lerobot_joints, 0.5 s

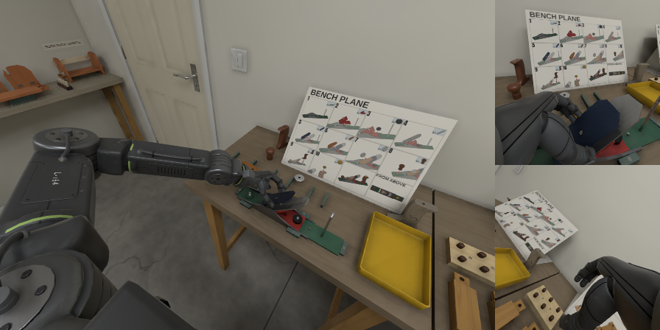R joints 133 116 -120 129 76 -47 7, 431 -399 1041, 41 9 -91, 89 19 42, 52, tips 11 7 104, 18 72 105, 3 72 105, -8 31 50, -17 32 45. L joints 85 66 -106 118 67 -20 71, 486 132 921, -9 -67 -74, -99 12 2, 45, tips 12 -10 105, 20 -67 105, 6 -67 105, -9 -36 47, -18 -35 43. Torso joints 698. Base. Camera 126 39 1375, 66 35 -67, 47 -88 0
{"right_j1.pos": 133.2, "right_j2.pos": 115.5, "right_j3.pos": -120.0, "right_j4.pos": 129.0, "right_j5.pos": 76.5, "right_j6.pos": -46.9, "right_j7.pos": 6.7, "right_grip.pos": 65, "right_thumb_x.pos": 10.5, "right_thumb_y.pos": 7.2, "right_thumb_z.pos": 104.2, "right_index_x.pos": 17.7, "right_index_y.pos": 72.1, "right_index_z.pos": 105.1, "right_middle_x.pos": 3.4, "right_middle_y.pos": 71.9, "right_middle_z.pos": 105.3, "right_ring_x.pos": -8.1, "right_ring_y.pos": 31.2, "right_ring_z.pos": 50.1, "right_little_x.pos": -17.3, "right_little_y.pos": 31.6, "right_little_z.pos": 45.3, "left_j1.pos": 84.8, "left_j2.pos": 65.8, "left_j3.pos": -105.8, "left_j4.pos": 117.9, "left_j5.pos": 66.5, "left_j6.pos": -20.2, "left_j7.pos": 71.2, "left_grip.pos": 55, "left_thumb_x.pos": 12.1, "left_thumb_y.pos": -10.0, "left_thumb_z.pos": 104.7, "left_index_x.pos": 19.9, "left_index_y.pos": -67.1, "left_index_z.pos": 105.2, "left_middle_x.pos": 5.8, "left_middle_y.pos": -67.5, "left_middle_z.pos": 105.5, "left_ring_x.pos": -8.6, "left_ring_y.pos": -36.2, "left_ring_z.pos": 47.1, "left_little_x.pos": -18.4, "left_little_y.pos": -35.4, "left_little_z.pos": 42.9, "t1.pos": 697.8, "forward.pos": 0.0, "left.pos": 0.0, "turn_left.pos": 0.0}

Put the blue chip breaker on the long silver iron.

{"right_j1.pos": 133.2, "right_j2.pos": 115.6, "right_j3.pos": -120.0, "right_j4.pos": 129.0, "right_j5.pos": 76.5, "right_j6.pos": -46.9, "right_j7.pos": 6.7, "right_grip.pos": 64, "right_thumb_x.pos": 10.8, "right_thumb_y.pos": 7.4, "right_thumb_z.pos": 104.1, "right_index_x.pos": 17.7, "right_index_y.pos": 72.1, "right_index_z.pos": 105.1, "right_middle_x.pos": 3.4, "right_middle_y.pos": 71.9, "right_middle_z.pos": 105.2, "right_ring_x.pos": -8.3, "right_ring_y.pos": 31.2, "right_ring_z.pos": 49.7, "right_little_x.pos": -16.1, "right_little_y.pos": 31.5, "right_little_z.pos": 45.6, "left_j1.pos": 81.9, "left_j2.pos": 64.3, "left_j3.pos": -104.2, "left_j4.pos": 117.7, "left_j5.pos": 61.0, "left_j6.pos": -20.4, "left_j7.pos": 75.9, "left_grip.pos": 37, "left_thumb_x.pos": 14.7, "left_thumb_y.pos": -33.0, "left_thumb_z.pos": 100.7, "left_index_x.pos": 19.0, "left_index_y.pos": -55.9, "left_index_z.pos": 103.5, "left_middle_x.pos": 5.0, "left_middle_y.pos": -56.0, "left_middle_z.pos": 102.3, "left_ring_x.pos": -8.9, "left_ring_y.pos": -35.6, "left_ring_z.pos": 46.7, "left_little_x.pos": -18.1, "left_little_y.pos": -35.5, "left_little_z.pos": 43.0, "t1.pos": 697.8, "forward.pos": 0.0, "left.pos": -0.3, "turn_left.pos": 0.0}
